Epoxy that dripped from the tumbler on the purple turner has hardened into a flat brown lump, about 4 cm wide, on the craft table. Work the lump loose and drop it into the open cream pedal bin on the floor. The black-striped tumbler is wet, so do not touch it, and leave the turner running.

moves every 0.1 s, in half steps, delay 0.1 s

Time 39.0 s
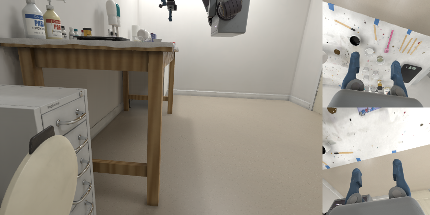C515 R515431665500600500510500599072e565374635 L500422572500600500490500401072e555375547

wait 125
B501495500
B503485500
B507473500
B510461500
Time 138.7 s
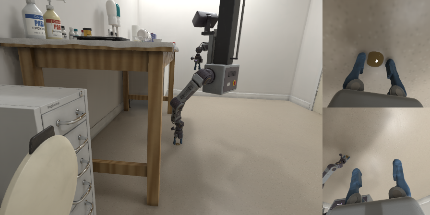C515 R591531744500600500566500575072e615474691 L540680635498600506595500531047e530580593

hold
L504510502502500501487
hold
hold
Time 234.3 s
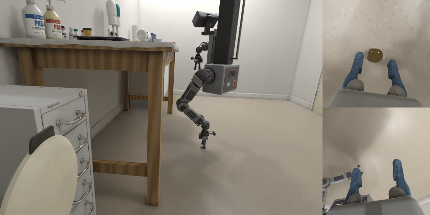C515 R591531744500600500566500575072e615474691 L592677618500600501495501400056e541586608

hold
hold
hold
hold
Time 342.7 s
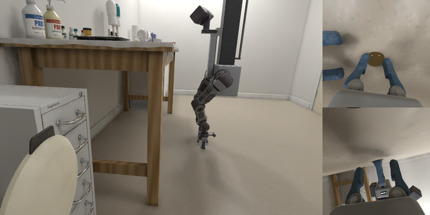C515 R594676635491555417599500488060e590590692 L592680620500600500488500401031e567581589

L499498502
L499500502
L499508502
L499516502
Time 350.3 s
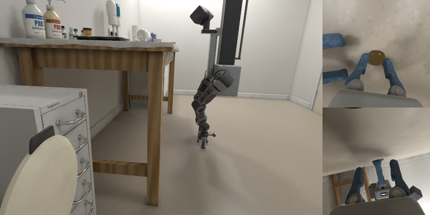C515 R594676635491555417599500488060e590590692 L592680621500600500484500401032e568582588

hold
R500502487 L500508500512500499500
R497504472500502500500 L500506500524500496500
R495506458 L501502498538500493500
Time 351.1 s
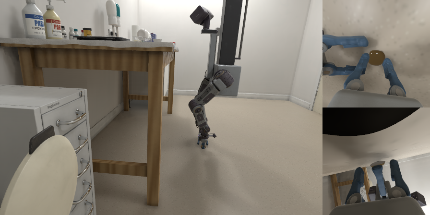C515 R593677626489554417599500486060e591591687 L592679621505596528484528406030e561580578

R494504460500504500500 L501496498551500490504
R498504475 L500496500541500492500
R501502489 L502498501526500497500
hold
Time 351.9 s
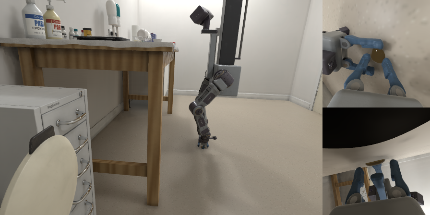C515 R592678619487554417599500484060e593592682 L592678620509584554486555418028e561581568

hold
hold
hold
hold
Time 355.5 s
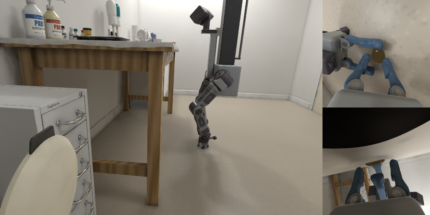C515 R592678619487554417599500484060e593592682 L592677620509584554486555418028e561581568

hold
hold
hold
hold
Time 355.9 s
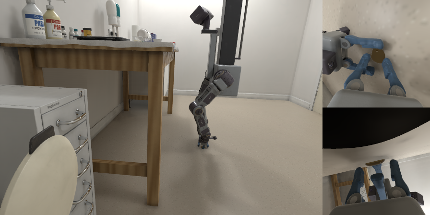C515 R592678619487554417599500484060e593592682 L592677620509584554486555418028e561581568

hold
hold
hold
hold
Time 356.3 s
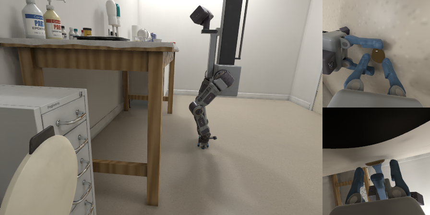C515 R592678619487554417599500484060e593592682 L592677620509584554486555418028e561581568

hold
hold
hold
hold
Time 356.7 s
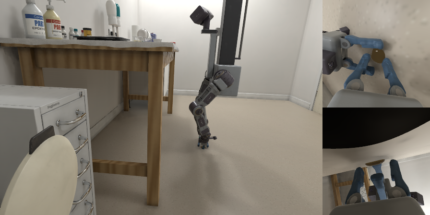C515 R592678619487554417599500484060e593592682 L592677620509584554486555418028e561581568

hold
hold
hold
hold
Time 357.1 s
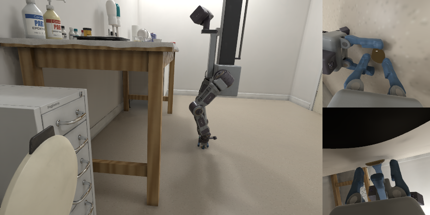C515 R592678619487554417599500484060e593592682 L592677620509584554486555418028e561581568

R502500505 L502500501497500501528
R502498510 L502498501493500501500
R505498522 L503496503488500503500
R507498532500502500500 L503498503481500502500
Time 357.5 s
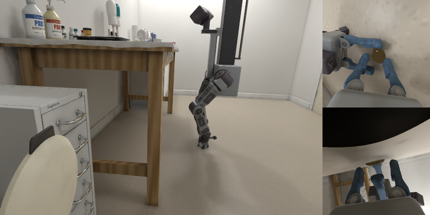C515 R592678620487554417599500484060e593592682 L592677620509585552485553416035e560581568

R509496542 L502502501472500504500
R511494547 L503504499464502506500
R511494552500502500500 L503508495459502508500
R511494552 L503506497459502508500
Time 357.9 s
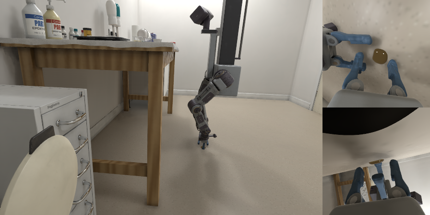C515 R594677628486555417599500483060e593592687 L593677621506592538484538409056e559579573

R512496550 L503506503459500508500
R511496547 L502506510459500508500
R508498535500502500500 L500504509462500507500
R504498520 L502504505467500505500
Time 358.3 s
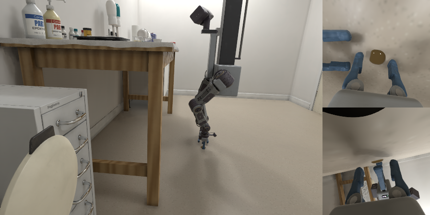C515 R596676636485555418598500482060e593591692 L593678622502599515482515403056e562580581

L501502498474500503500
R500500500 L501502498483500503500
L501500498490500502500
hold
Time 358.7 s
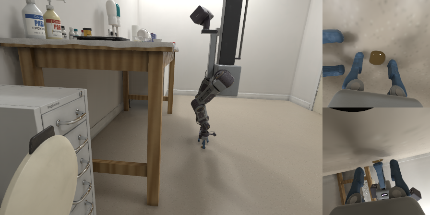C515 R596676638485555418598500482060e594590694 L593679622500600501482501402056e567581588

hold
hold
L500500500
hold
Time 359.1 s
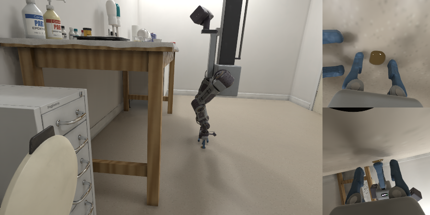C515 R596676638485555418598500482060e594590694 L593679622500600500482500402056e568581589

hold
L499504502
L500510500
L500514500
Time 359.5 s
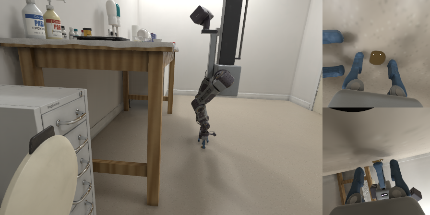C515 R596676638485555418598500482060e594590694 L593679622500600500482500402056e568581589

L503514499
L500510500
hold
L500506500500500500490
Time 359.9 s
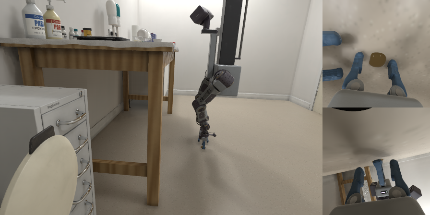C515 R596676638485555418598500482060e594590694 L593681622500600500482500402057e569581590

L500506500500500500490
L500506500500500500490
hold
L499506502500500500490
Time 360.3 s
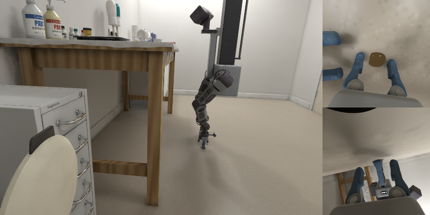C515 R596676638485554418598500482060e594590694 L593681622500600500482500402049e569581590

L499508497500500500490
L499508497500500500490
L499508497500500500490
L499508497500500500490
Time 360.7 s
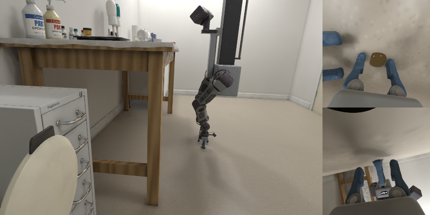C515 R596676638485555418598500482060e594590694 L593680622500600500482500402044e569581590

L499508502500500500488
hold
L499508502
L499508502500500500493
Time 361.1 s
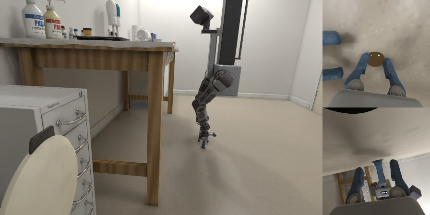C515 R596676638485554418598500482060e594590694 L593680622500600500482500402032e569581590

hold
hold
L499500502
L499500502500500500505
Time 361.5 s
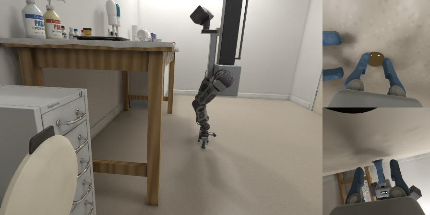C515 R596676638485554418598500482060e594590694 L593680622500600500482500402031e569581590

hold
hold
L499502502500500500507
hold
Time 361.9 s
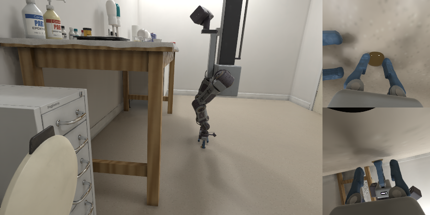C515 R596676638485554418598500482060e594590694 L593680622500600500482500402029e569581590

hold
L499502502502500501527
hold
hold
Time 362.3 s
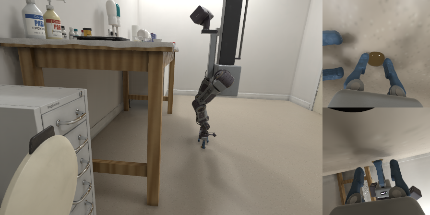C515 R596676638485555418598500482060e594590694 L593680622500600500482500402037e569581590

Le502504492
L501500498
hold
hold
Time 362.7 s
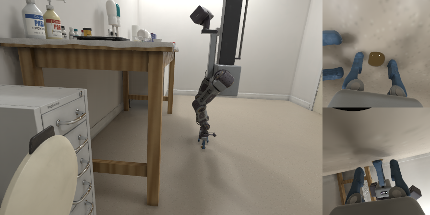C515 R596676638485555418598500482060e594590694 L593680622500600500482500402056e569582589

L499500497
L497500492
L496504489e498504486
L497510492
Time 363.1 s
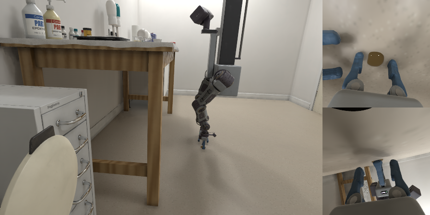C515 R596676638485555418598500482060e594590694 L593680621500600500482500402057e569582588

hold
hold
L498508499500498500490
L498508499500498500490
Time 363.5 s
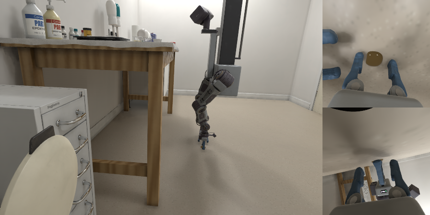C515 R596676638485554418598500482060e594590693 L593681621500600500482500402056e569582587

L498508499500498500490
hold
hold
L500510500500500500476
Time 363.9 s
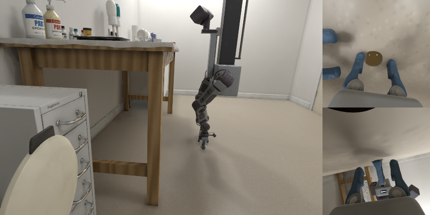C515 R596676638485554418598500482060e594590693 L593681620500600500482500402048e569582587

hold
hold
hold
L500510504
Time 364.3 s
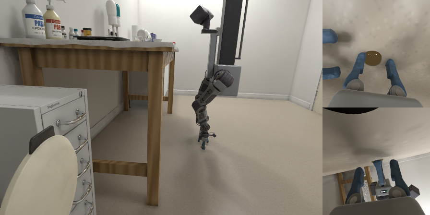C515 R596676638485554418598500482060e594590693 L593680621500600500482500402044e569582587

L500500500500500500500
L500500500
hold
hold
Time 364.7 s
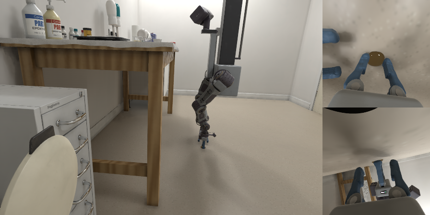C515 R596676638485555418598500482060e594590694 L593680621500600500483500402031e569582587

hold
L500502500500500500496
hold
L500502500500500500526
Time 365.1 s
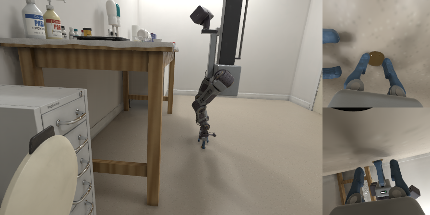C515 R596676638485555418598500482060e594590694 L593680621500600500483500402030e569582587

L500500500
hold
hold
hold
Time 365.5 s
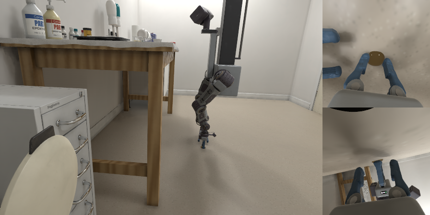C515 R596676638485555418598500482060e594590694 L593680621500600500483500402035e569582587

hold
hold
hold
L502500501
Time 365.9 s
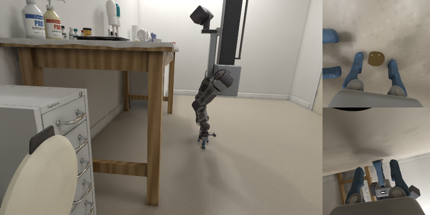C515 R596676638485555418598500482060e594590694 L593680621500600500483500402056e569582587

L502500505
L504502511500502500500
L502510510
L501516507
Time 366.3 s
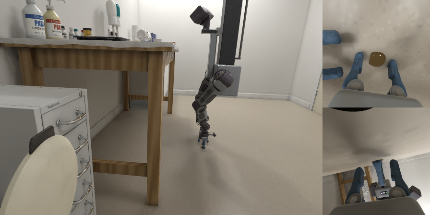C515 R596676638485555418598500482060e594590693 L593680622500600500482500402056e569582588

L499514502
L499514502500500500490
L499514502500500500490
L499514502500500500490
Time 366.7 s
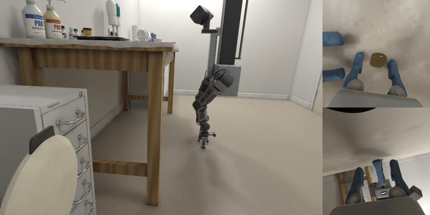C515 R596676638485554418598500482060e594590693 L593681623500600500482500402056e570582589

hold
hold
hold
L501500503500500500490
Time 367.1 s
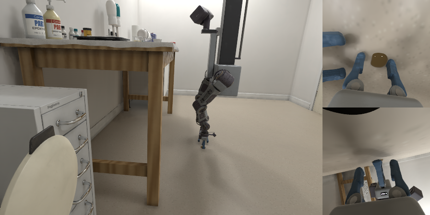C515 R596676638485555418598500482060e594590693 L593681623500600500482500402049e570582589

L501500503500500500490
L501500503500500500490
L500500500500500500490
L500500500500500500490
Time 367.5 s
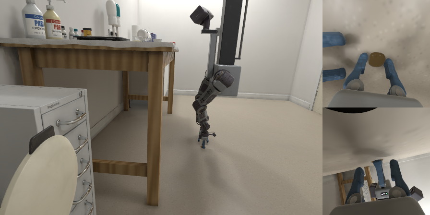C515 R596676638485555418598500482060e594590694 L593680624500600500482500402037e570582589

hold
L500500500500500500493
L498502499500500500525
L498502499
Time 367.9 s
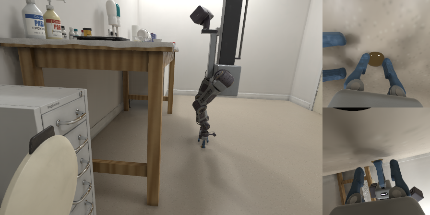C515 R596676638485555418598500482060e594590694 L594680624500600500482500402030e570582589

L499500497
L500498496
L497500492
L497508492
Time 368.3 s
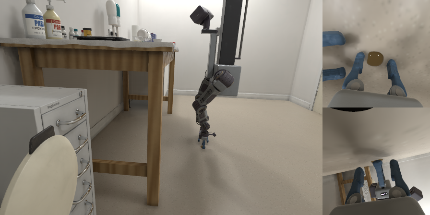C515 R596676638485555418598500482060e594590693 L593680623500600500482500402056e570582589

L497514492
L500514496
L499514497500502500490
L499514497500502500490
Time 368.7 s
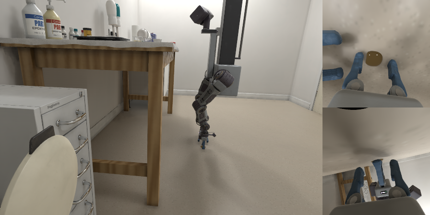C515 R596676638485555418598500482060e594590693 L593681622500600500482500402056e570582588

L499514497500502500490
hold
hold
hold
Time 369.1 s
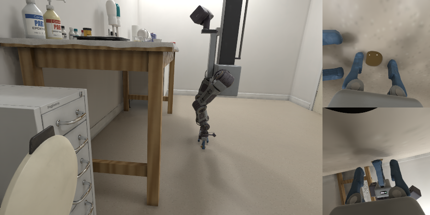C515 R596676638485554418598500482060e594590693 L593681622500600500482500402055e570582588

L500514496500500500475
hold
hold
hold
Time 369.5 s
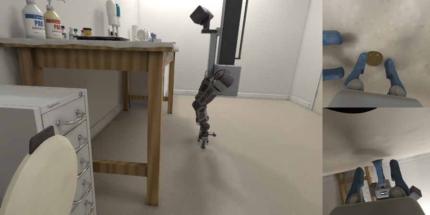C515 R596676639485555418598500482060e594590693 L593680623500600500482500402037e570582589

hold
L501500494
hold
hold
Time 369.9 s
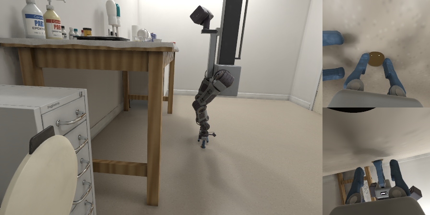C515 R596676639485555418598500482060e594590693 L593680623500600500482500402032e570582589

L499500497500500500506
hold
L500500504500500500504
L501500503
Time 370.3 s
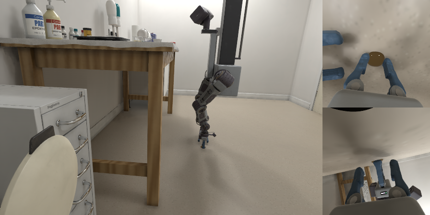C515 R596676638485555418598500482060e594590694 L593680623500600500482500402032e570582589

hold
hold
hold
hold
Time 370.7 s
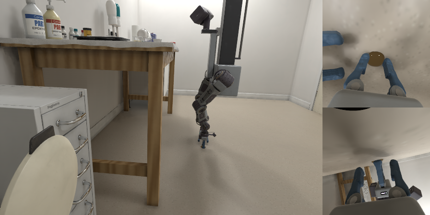C515 R596676638485554418598500482060e594590694 L593680623500600500482500402032e570582589

hold
hold
hold
hold
